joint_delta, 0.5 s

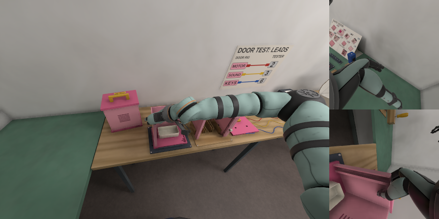R joints 91 61 -81 121 60 -39 3, 515 -32 159, 69 7 -72, -9 100 1, 1, tips 12 33 105, 21 47 105, 6 46 105. L joints 30 132 9 128 -144 142 -38, 362 441 411, 73 47 -50, 66 -67 33, 81, tips 13 10 103, 18 -89 104, 3 -89 105. Torso joints 205. Base. Head -10 32. Camera 171 -15 528, 73 -15 -66, -17 -98 3

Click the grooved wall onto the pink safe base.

R499499499499499501499517t501489500i500511500m500511500 L501500499500500500500500 B500500500
